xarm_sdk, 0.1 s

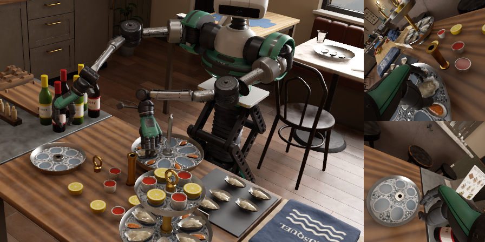R 659 -370 137, -1 0 -100, 87 -50 -1, 16, tips 15 31 124, 24 62 125, 7 62 125, -10 40 66, -21 39 60. L 522 -49 89, 0 0 -100, -49 -87 0, 49, tips 15 -13 124, 24 -78 126, 7 -77 125, -10 -41 60, -22 -41 55. Base. Camera 1738 945 1061, -73 -50 -46, -60 79 9
right.set_servo_cartesian([658.8, -370.2, 137.3, -179.4, 0.3, 60.3])
right.set_gripper_position(142)
right.move_thumb(14.8, 31.4, 124.4)
right.move_index(23.6, 62.4, 125.3)
right.move_middle(6.8, 62.4, 125.4)
right.move_ring(-9.6, 39.8, 65.8)
right.move_little(-21.1, 38.9, 59.7)
left.set_servo_cartesian([521.7, -49.2, 88.8, 179.9, 0.3, -29.7])
left.set_gripper_position(434)
left.move_thumb(14.9, -13.4, 124.4)
left.move_index(23.9, -78.3, 125.5)
left.move_middle(6.7, -76.6, 125.2)
left.move_ring(-10.0, -41.3, 60.1)
left.move_little(-21.6, -40.6, 54.5)
base.move(0.0, 0.0, 0.0)

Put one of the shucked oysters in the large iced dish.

right.set_servo_cartesian([658.6, -369.9, 137.4, -179.4, 0.3, 60.3])
right.set_gripper_position(143)
right.move_thumb(15.1, 31.4, 124.4)
right.move_index(24.5, 62.5, 125.2)
right.move_middle(6.8, 62.1, 125.4)
right.move_ring(-9.7, 40.0, 65.5)
right.move_little(-21.3, 39.4, 59.3)
left.set_servo_cartesian([521.6, -49.1, 89.1, 179.9, 0.3, -29.7])
left.set_gripper_position(304)
left.move_thumb(15.9, -17.4, 124.4)
left.move_index(23.7, -75.9, 125.4)
left.move_middle(6.7, -75.6, 125.2)
left.move_ring(-10.1, -41.4, 59.8)
left.move_little(-21.4, -40.3, 55.0)
base.move(0.0, -0.1, 0.0)
